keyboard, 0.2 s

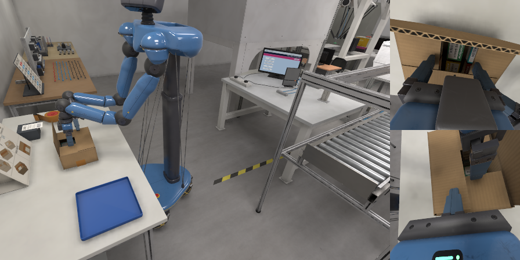R -714 747 1130, 36 74 -57, -85 0 -53, 0. L -712 755 1021, -7 100 -5, -53 0 85, 94. Base. Camera 870, 3 53 85, 100 -6 0

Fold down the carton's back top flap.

L> a1
